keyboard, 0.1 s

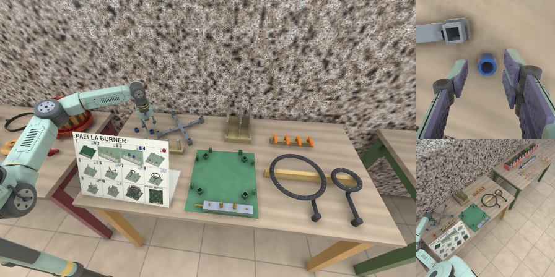R -363 729 807, 0 100 1, -94 0 -35, 42. Base. Camera 785, -2 72 70, 100 3 0

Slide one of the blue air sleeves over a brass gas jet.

> a1 f7 w3
